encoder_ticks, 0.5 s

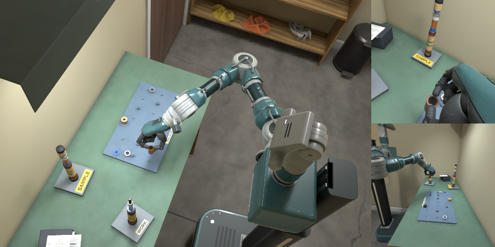R joints 72 66 -71 127 66 -57 65, 481 -103 180, -6 40 -91, 99 13 -1, 9, tips 18 30 107, 18 62 108, 7 45 63, -10 42 56, -22 42 51. Torso joints 645. Camera 335 460 1332, 3 -52 -85, -97 -22 10
2862,2800,1239,3494,2799,1396,2789,9,18,30,107,18,62,108,7,45,63,-10,42,56,-22,42,51,645

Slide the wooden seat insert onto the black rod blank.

3001,2603,1252,3436,2871,1267,2835,0,17,34,104,19,55,105,7,45,63,-11,42,57,-21,42,51,645
